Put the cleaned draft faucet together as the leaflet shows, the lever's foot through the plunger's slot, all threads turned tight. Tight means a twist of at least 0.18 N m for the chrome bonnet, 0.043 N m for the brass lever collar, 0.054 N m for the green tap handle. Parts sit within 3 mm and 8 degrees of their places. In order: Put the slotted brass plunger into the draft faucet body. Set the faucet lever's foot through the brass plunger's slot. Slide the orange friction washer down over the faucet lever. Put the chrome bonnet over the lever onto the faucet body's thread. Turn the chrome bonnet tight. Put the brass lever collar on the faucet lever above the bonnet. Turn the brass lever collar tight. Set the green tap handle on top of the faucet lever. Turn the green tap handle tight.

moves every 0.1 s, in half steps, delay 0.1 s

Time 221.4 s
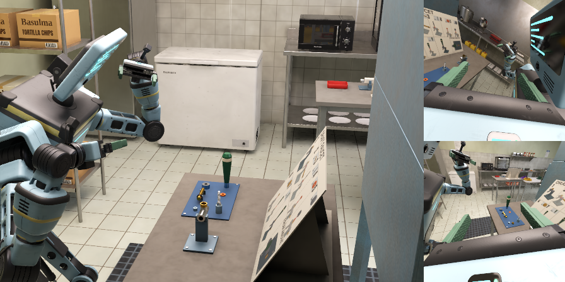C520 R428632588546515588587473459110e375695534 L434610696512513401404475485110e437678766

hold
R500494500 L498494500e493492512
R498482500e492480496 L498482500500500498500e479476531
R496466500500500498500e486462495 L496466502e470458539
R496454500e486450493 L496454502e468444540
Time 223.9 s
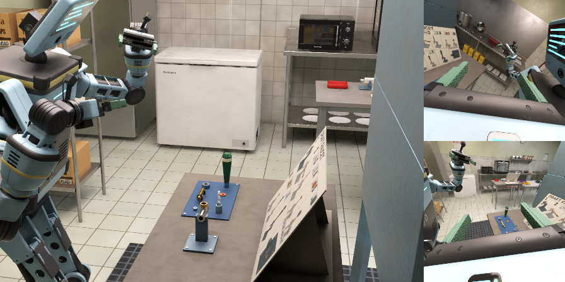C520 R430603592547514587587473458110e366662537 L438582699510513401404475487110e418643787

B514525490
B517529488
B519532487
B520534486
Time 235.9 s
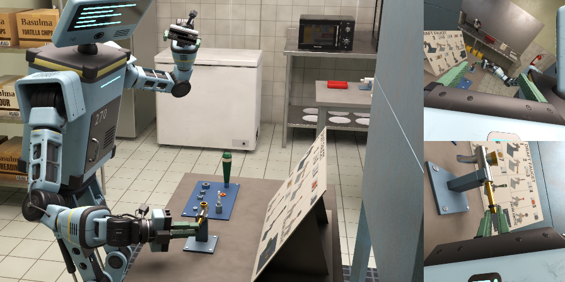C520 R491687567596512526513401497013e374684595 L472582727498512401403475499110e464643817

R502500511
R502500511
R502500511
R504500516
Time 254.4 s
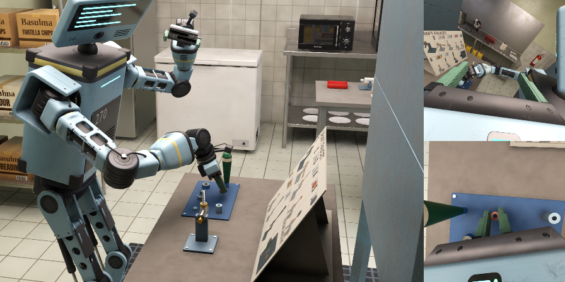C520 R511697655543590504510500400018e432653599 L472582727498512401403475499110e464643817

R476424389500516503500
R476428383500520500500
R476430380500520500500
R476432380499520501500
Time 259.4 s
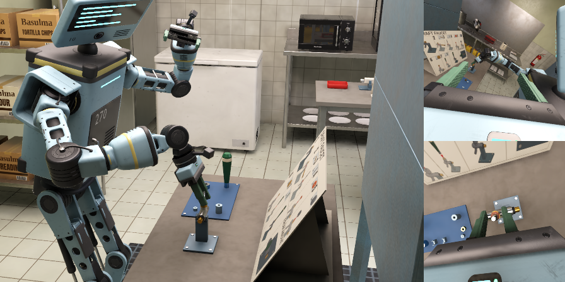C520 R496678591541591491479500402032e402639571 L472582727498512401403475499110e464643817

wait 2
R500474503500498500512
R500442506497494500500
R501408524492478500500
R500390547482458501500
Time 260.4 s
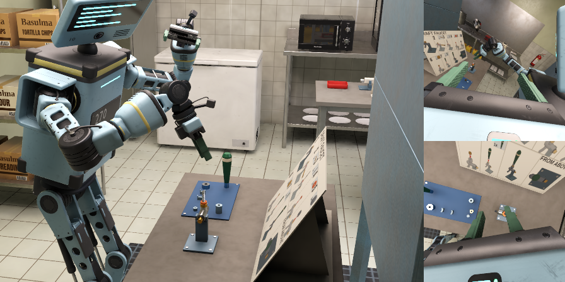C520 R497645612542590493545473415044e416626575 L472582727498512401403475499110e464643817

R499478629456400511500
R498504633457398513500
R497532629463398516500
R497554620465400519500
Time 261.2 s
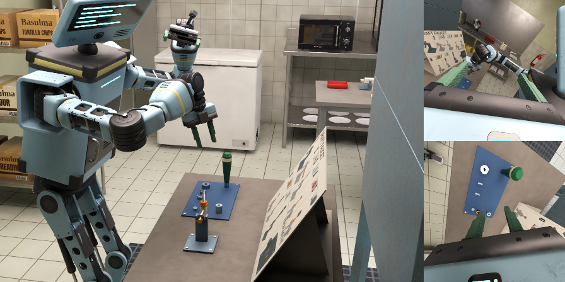C520 R497663663520598498580485558044e443625602 L472582727498512401403475499110e464643817

R495612568488404525500
R495614556493420522500
R496606539497446517500
R498590524500468511500
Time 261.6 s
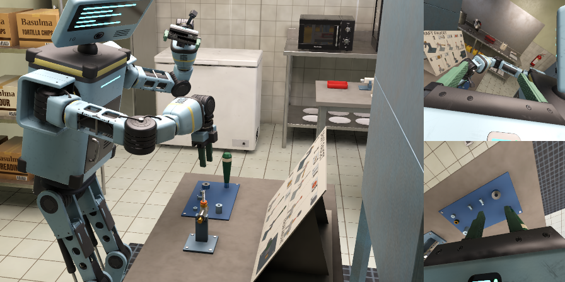C520 R496688676503600499534499594044e448634614 L472582727498512401403475499110e464643817

R500566511500486506500
R500544506
R500522503500498500500
R500508500
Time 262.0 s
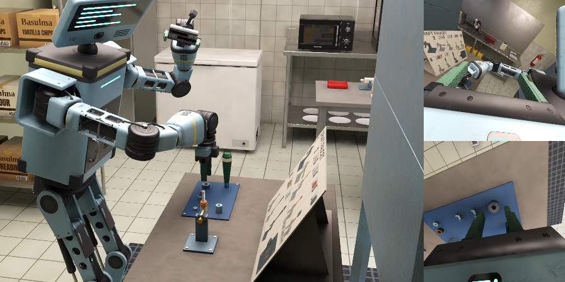C520 R495698678500600500527500596044e448639617 L472582727498512401403475499110e464643817

hold
hold
hold
R500518500500496500500
R500536497500494500500
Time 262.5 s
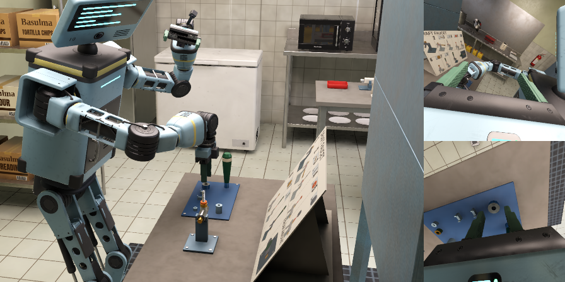C520 R496699678501600500527500596044e447640617 L472582727498512401403475499110e464643817

R500540497
R501532499500498500500
R500518500
R500506500
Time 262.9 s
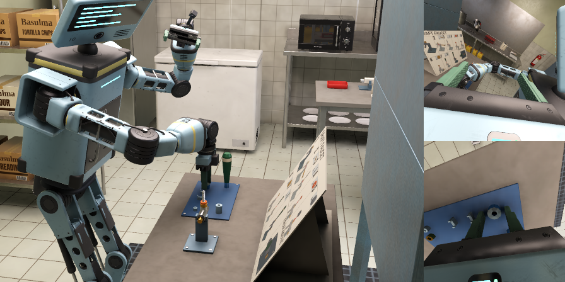C520 R495707677500600500524500597044e447643618 L472582727498512401403475499110e464643817

hold
hold
R500500500500500500460
R500500500500500500460
R500498500500500500460
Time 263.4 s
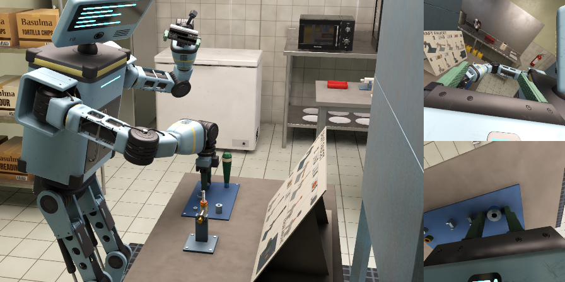C520 R495707677500600500524500597028e447643618 L472582727498512401403475499110e464643817

hold
hold
R500500500
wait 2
R499478487
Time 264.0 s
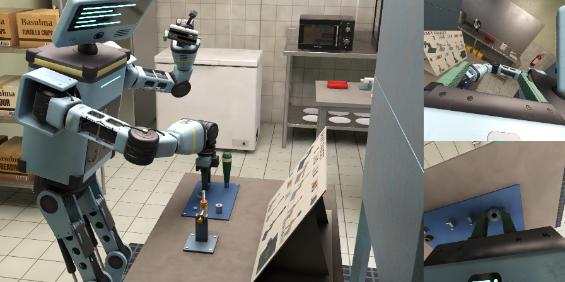C520 R495707677500600500524500597027e447643618 L472582727498512401403475499110e464643817

R500456467
R501440434
R499436402501498501500
R502432384501496501500
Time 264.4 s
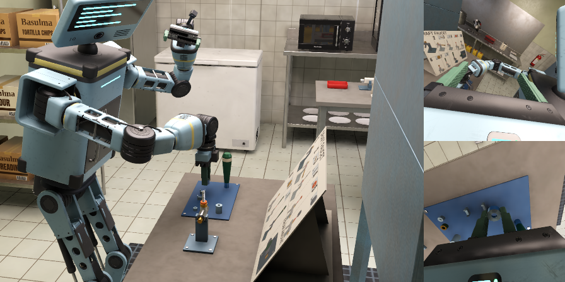C520 R495695664500600500523500597027e443637607 L472582727498512401403475499110e464643817

R502434381500496500500
R500440383500496500500
R500442380500496500500
R502442378500496500500
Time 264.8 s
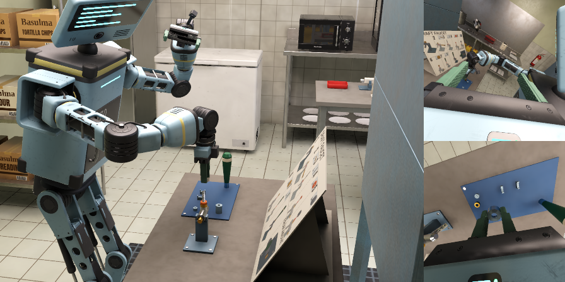C520 R495681637501600501520499598027e433629590 L472582727498512401403475499110e464643817

R502442378499496501500
R500444377499496501500
R500450377500496500500
R502458384500496500500
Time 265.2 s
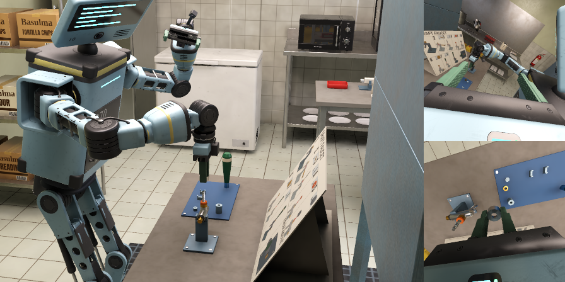C520 R494668607500600501517499599027e424622580 L472582727498512401403475499110e464643817

R503466394
R502486422
R500502450
R501506477
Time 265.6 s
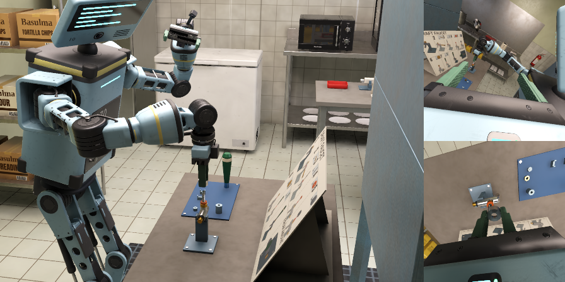C520 R494666592500600501516499599027e419620577 L472582727498512401403475499110e464643817

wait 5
R500500500
hold
hold
R500502500
R501508499
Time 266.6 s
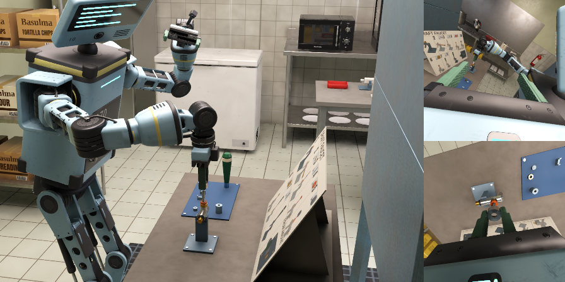C520 R494666592500600501516499599027e419621577 L472582727498512401403475499110e464643817

R503510497497500500500
R503512497
R500512500
R500512500
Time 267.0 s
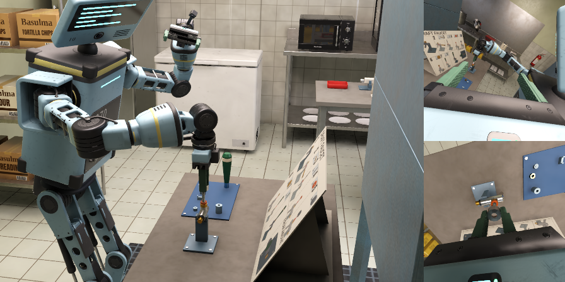C520 R495668591500600500516500599027e419621577 L472582727498512401403475499110e464643817

R500510500
R500510500
R500510500
R500510500
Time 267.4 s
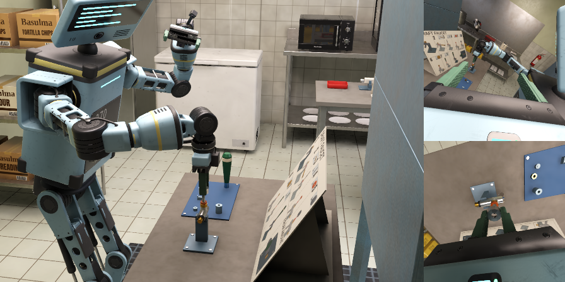C520 R495671592500600500516500599027e419622577 L472582727498512401403475499110e464643817

R500512500
R500512503
R500510503
R500510503
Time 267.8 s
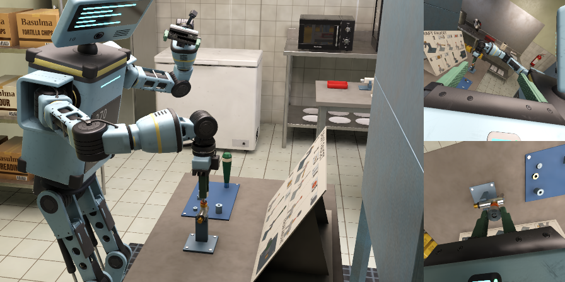C520 R495673592500600500516500599027e419624577 L472582727498512401403475499110e464643817

R501510501
R500510500
R501510499
R500512497
